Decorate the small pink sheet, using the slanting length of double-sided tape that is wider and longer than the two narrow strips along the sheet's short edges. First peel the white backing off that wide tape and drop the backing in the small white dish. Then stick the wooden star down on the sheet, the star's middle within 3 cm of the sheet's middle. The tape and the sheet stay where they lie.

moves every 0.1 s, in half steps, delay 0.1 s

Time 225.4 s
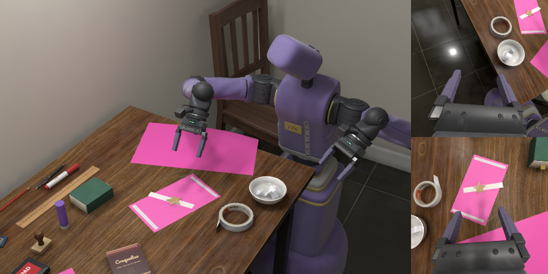C535 R482731556474576441409500541068e488719635 L581725527436569465452500588068e656722560

hold
hold
hold
hold
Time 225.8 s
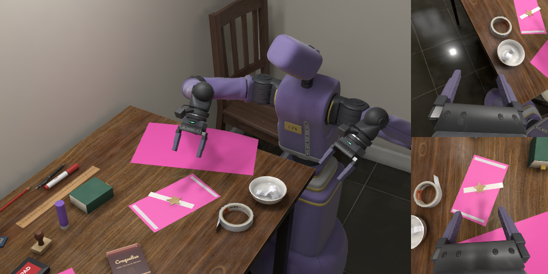C535 R482731556474576441409500541068e488719635 L581725527436569465452500588068e656722560

hold
hold
hold
hold
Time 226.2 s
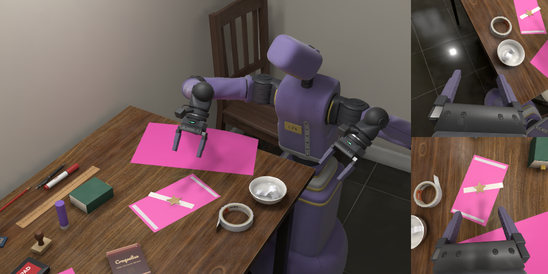C535 R482731556474576441409500541068e488719635 L581725527436569465452500588068e656722560

done
